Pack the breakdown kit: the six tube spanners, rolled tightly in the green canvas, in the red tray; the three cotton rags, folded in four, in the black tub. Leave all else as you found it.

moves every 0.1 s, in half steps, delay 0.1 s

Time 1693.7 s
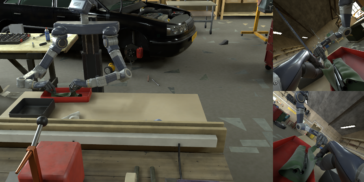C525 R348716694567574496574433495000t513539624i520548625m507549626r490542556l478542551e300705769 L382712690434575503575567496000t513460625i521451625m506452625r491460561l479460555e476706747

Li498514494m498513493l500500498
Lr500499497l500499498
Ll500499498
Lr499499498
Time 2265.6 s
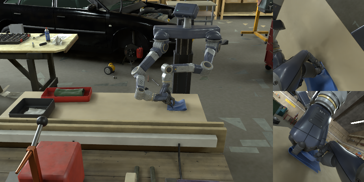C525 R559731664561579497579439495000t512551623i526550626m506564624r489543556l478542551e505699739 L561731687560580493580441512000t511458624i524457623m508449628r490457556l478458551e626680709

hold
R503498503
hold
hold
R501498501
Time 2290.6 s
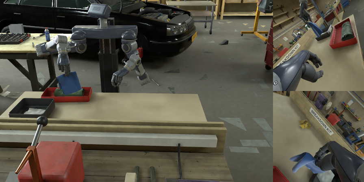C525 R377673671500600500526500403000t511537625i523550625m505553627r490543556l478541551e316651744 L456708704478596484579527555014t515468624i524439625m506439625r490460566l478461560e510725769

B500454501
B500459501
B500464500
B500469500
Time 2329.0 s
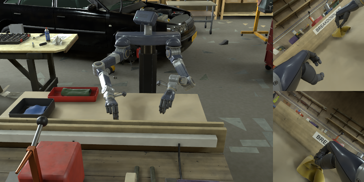C525 R468718600514576437516435425000t514540625i523549625m504551626r490543556l478542551e429683724 L542721625485594469540534585029t515476624i524431625m506431625r490460566l478461560e599715723

hold
hold
R502492507501500501500
R503484511504500501500
R505478515509500502500
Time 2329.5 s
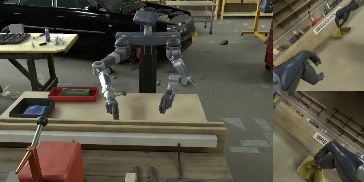C525 R468717600514577438517437424000t514540625i523549625m504551626r490543556l478542551e428681724 L542721625485594469540534585029t515476624i524431625m506431625r490460566l478461560e599715723

R505476518509500502500
R504474517509500502500e497450497
R504478517509500502500e501446499
R505484515509500502500e504456498
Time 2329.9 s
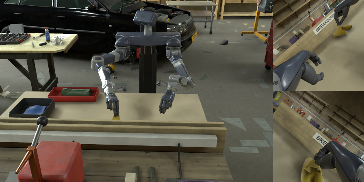C525 R468712603512582443518442420000t514540625i523549625m504551626r490543556l478542551e427670724 L542721625485594469539534585029t515476624i524431625m506431625r490460566l478461560e599715723

R503488511e506470497
hold
R503496506
hold
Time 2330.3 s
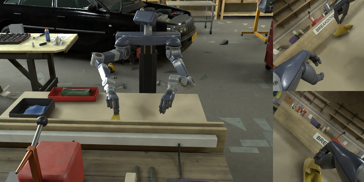C525 R468710604512583445518444419000t514540625i523549625m504551626r490543556l478542551e427666724 L542721625485594469540534585029t515476624i524431625m506431625r490460566l478461560e599715723

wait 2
R503496506 L500496503
R502488504e506488497 L500486503e499486499
R502474504e506474497 L501472501e499472499
R502458504e506460497 L501458501e499460499
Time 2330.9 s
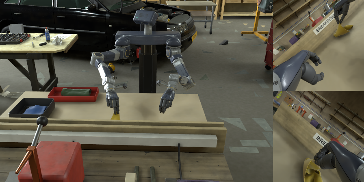C525 R468708604512583445518444419000t514540625i523549625m504551626r490543556l478542551e427663724 L542718625485594469540534585029t515476624i524431625m506431625r490460566l478461560e599712723

R503448506e506450497 L500448503e498454496
R502448504e506450497 L500448503e498454496
R503454506e506456497 L500454503e498456496
R503460506e506460497 L501460501e499458499
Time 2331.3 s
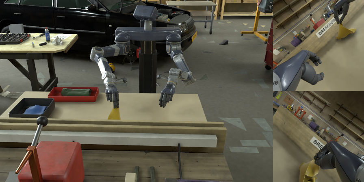C525 R468697604512583445518444419000t514540625i523549625m504551626r490543556l478542551e427652724 L542707626485594469539534585029t515476624i524431625m506431625r490460566l478461560e599703722

R502460504e504460496 L501458501e499458499
R502462504e504464496 L500460503e499458499
R503460506e503462497 L500460503e499458499
R503458506e503460497 L500458503e499458499
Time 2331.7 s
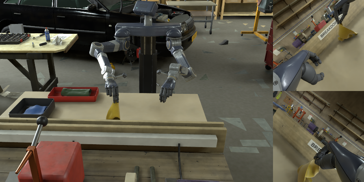C525 R468688604512583445518444419000t514540625i523549625m504551626r490543556l478542551e427644724 L542699625485594469540534585029t515476624i524431625m506431625r490460566l478461560e599694722

R502464504e503464497 L501464501e497460500
R502476504e504476496 L501476501e499468501
hold
L500498503
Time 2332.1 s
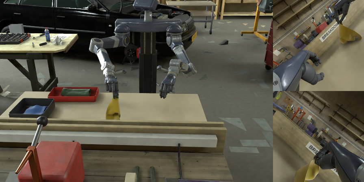C525 R468683604512583445518444419000t514540625i523549625m504551626r490543556l478542551e427638724 L542693625485594469540534585029t515476624i524431625m506431625r490460566l478461560e599687723

hold
hold
hold
hold
hold
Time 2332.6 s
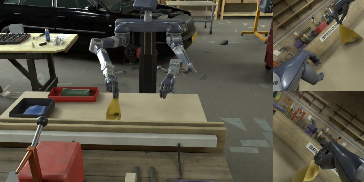C525 R468683604512583445518444419000t514540625i523549625m504551626r490543556l478542551e427638724 L542693625485594469540534585029t515476624i524431625m506431625r490460566l478461560e599688723

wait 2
R505490510504500501500 L503500508500502500500
R509482517507500501500e504474498 L503502514500504500500
R512474522509498502500e497478506 L506502520500506500500
R511470526513498504500e496478507 L507502522500506500500
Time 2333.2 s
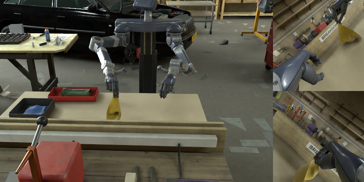C525 R469681606512585448519447417000t514540625i523549625m504551626r490543556l478542551e427634725 L542694627485594469541534584029t515476624i524431625m506431625r490460566l478461560e600689724

R514468526516498504500 L507504522500508500500
R514468526514498502500 L508506524500508500500
R514470526513496504500 L509506525500508500500
R514470526513498504500 L508506527500508500500
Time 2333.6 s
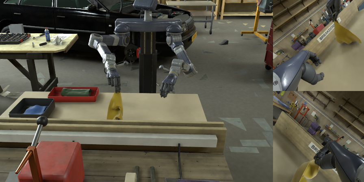C525 R471674611510590457521456413000t514540625i523549625m504551626r490543556l478542551e426629726 L544695632483594470546534582029t515476624i524431625m506431625r490460566l478461560e602691728

R517472526513498504500 L508508527500508500500
R517472526513498504500 L510506528499508501500
R517474526513498504500 L511508529499508501500
R518476528514498502500 L510508531499508501500
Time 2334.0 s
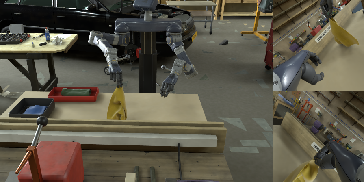C525 R474669617508594467524466409000t514540625i523549625m504551626r490543556l478542551e427624727 L545697637481594470551535579029t515476624i524431625m506431625r490460566l478461560e604695733

R518476528511498502500e511478500 L510510531500510500500
R518478528511498502500 L513510531500510500500
R518478528513498504500 L511508532499510501500
R518478528513498504500e505504494 L510508531499508501500
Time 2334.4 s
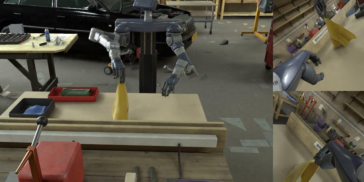C525 R478664623507597476526475407000t514540625i523549625m504551626r490543556l478542551e429619728 L548699644478593471556536575029t515476624i524431625m506431625r490460566l478461560e606699738

R518480530513498504500e504514490 L510510531499508501500
R518482530513498504500e507508493 L510510531499510501500
R520482529513498504500e511498494 L510508531499510501500
R520484529511500502500e510500493 L508508529499508501500
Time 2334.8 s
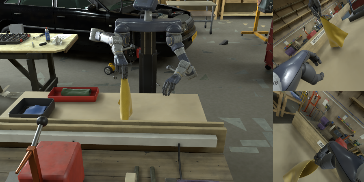C525 R482660629504599485528484405000t514540625i523549625m504551626r490543556l478542551e429619727 L550702650475593471561538570029t515476624i524431625m506431625r490460566l478461560e607702744

R520486532510500504500e507504493 L508508529499508501500
R520490532510500504500e507502495 L507508528499508501500
R520490532509500502500e508502494 L505506527499506501500
R521492533509500502500e507508493 L505504527499506501500
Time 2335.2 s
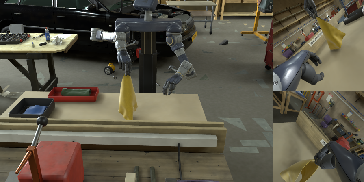C525 R486658635502600492528492404000t514540625i523549625m504551626r490543556l478542551e430619727 L551704656473592472564539566029t515476624i524431625m506431625r490460566l478461560e607705750

R520492532509500502500 L505504524499508501500
R518494528509500502500 L504504522499508501500
R514494521507500501500 L504502517
R508496515504500501500e505506494 L502502513500502500500
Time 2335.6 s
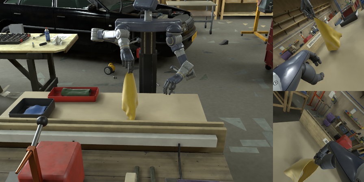C525 R491657642500600499528499404000t514540625i523549625m504551626r490543556l478542551e431619726 L552705661470591472567541562029t515476624i524431625m506431625r490460566l478461560e606707754

R503496508 L500502506500502500500
L500500503
hold
hold
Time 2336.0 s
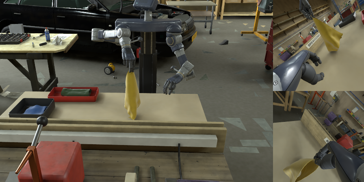C525 R491656643500600500528500404000t514540625i523549625m504551626r490543556l478542551e432619726 L552705662470591472567541562029t515476624i524431625m506431625r490460566l478461560e606708754

hold
hold
hold
hold
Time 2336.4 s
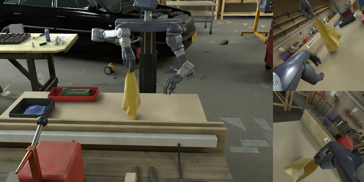C525 R491656643500600500528500404000t514540625i523549625m504551626r490543556l478542551e432619726 L552705662470591472567541562029t515476624i524431625m506431625r490460566l478461560e606708754

hold
hold
hold
hold
